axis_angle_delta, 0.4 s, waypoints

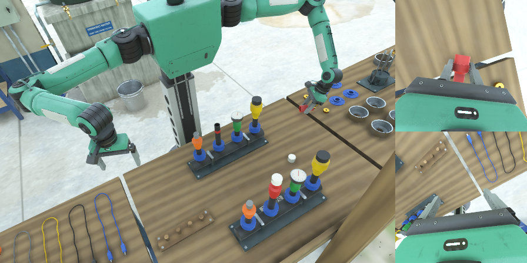R 490 -461 323, 1 1 -100, -41 -91 -1, 108. L 432 474 46, -19 -36 -92, -88 47 0, 39. Base. Camera 1093 -414 983, -64 26 -72, 48 87 -11

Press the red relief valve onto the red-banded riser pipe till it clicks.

right position: 0.0 0.0 0.0; rotation: 0.96 -0.27 0.11 0.1
left position: 1.9 -1.6 0.3; rotation: 0.89 -0.46 0.00 24.2; gripper: 3.3
base: 0.0 0.0 0.0
